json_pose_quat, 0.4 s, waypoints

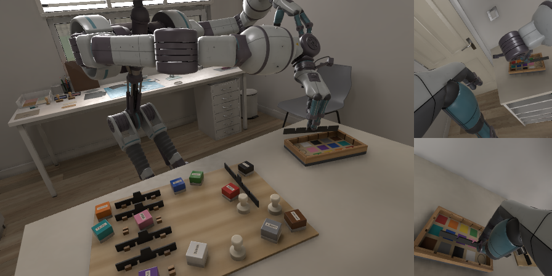R 804 161 93, 0 -13 -99, 69 -71 9, 0, tips 21 49 153, 25 68 155, 9 54 81. L 563 423 323, 0 0 -100, -100 0 0, 119, tips 22 14 152, 30 -130 154, 6 -130 154. Camera 1090 -558 425, -67 59 -44, 70 71 -10
{"right": {"position": [0.804, 0.161, 0.093], "rotation": [0.059, 0.925, 0.374, -0.024], "gripper": 0.000, "thumb": [0.021, 0.049, 0.153], "index": [0.025, 0.068, 0.155], "middle": [0.009, 0.054, 0.081]}, "left": {"position": [0.563, 0.423, 0.323], "rotation": [0.000, 0.707, -0.707, 0.000], "gripper": 0.119, "thumb": [0.022, 0.014, 0.152], "index": [0.030, -0.130, 0.154], "middle": [0.006, -0.130, 0.154]}}

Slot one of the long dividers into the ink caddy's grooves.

{"right": {"position": [0.855, 0.155, 0.088], "rotation": [0.045, 0.918, 0.394, 0.003], "thumb": [0.021, 0.056, 0.151], "index": [0.026, 0.062, 0.153]}, "left": {"position": [0.564, 0.423, 0.323]}}
